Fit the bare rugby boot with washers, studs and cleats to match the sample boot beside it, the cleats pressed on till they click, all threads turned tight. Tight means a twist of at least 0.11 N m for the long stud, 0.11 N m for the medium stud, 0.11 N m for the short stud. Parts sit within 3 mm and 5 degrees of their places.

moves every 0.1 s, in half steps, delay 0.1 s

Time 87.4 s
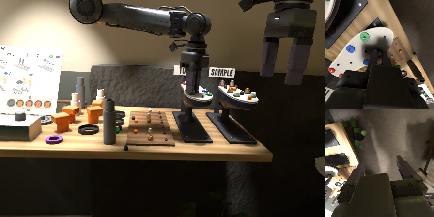C516 R564521383500600500507500400094e480478350 L531548465500600500423500436016e444486460

L500502500500604500500
L500502500501606499500
L500502500501606499500
L500502500500604500500e510498510
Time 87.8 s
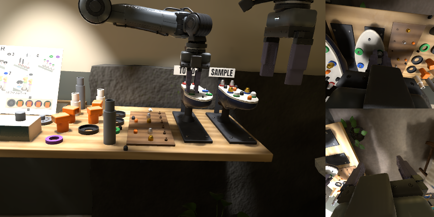C516 R564521383500600500507500400094e480478350 L531548465500600500401500512016e450485462

L500502500500604500500e497502503
L500502500500604500500e500502503
L500502500500602500500e500500503
L500502500500594500500e496500501
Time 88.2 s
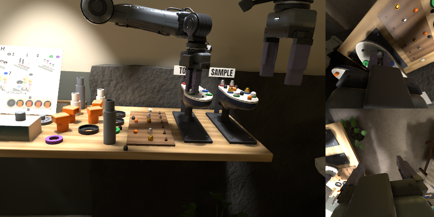C516 R564521383500600500507500400094e480478350 L531548465500600500440500580016e451485463

L500502500500578500510
L500502500500544500507
L500502500500514500500
hold
